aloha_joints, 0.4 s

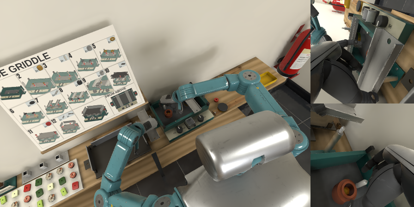R joints 97 24 -88 100 60 -64 47, 546 0 70, 0 1 -100, 82 57 0, 46, tips 15 5 124, 15 89 126, 7 44 74. L joints 53 44 -31 128 68 -76 -42, 492 147 118, 57 0 -82, 0 100 0, 30, tips 15 -15 124, 15 -75 125, 6 -45 63. Torso joints 242. Base. Camera 71 209 912, 54 -16 -83, -45 -88 -12
[0.932, 0.776, -0.533, 2.233, 1.187, -1.335, -0.731, 0.31, 0.015, -0.015, 0.124, 0.015, -0.075, 0.125, 0.006, -0.045, 0.063, 1.686, 0.416, -1.534, 1.742, 1.054, -1.113, 0.825, 0.48, 0.015, 0.005, 0.124, 0.015, 0.089, 0.126, 0.007, 0.044, 0.074, 0.242, 0.000, 0.000, 0.000]

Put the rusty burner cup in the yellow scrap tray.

[0.933, 0.776, -0.533, 2.234, 1.188, -1.336, -0.730, 0.15, 0.015, -0.031, 0.122, 0.017, -0.059, 0.122, 0.006, -0.044, 0.064, 1.620, 0.412, -1.562, 1.714, 0.994, -1.065, 0.815, 0.40, 0.015, 0.009, 0.124, 0.016, 0.085, 0.126, 0.007, 0.044, 0.074, 0.242, 0.000, 0.000, 0.000]
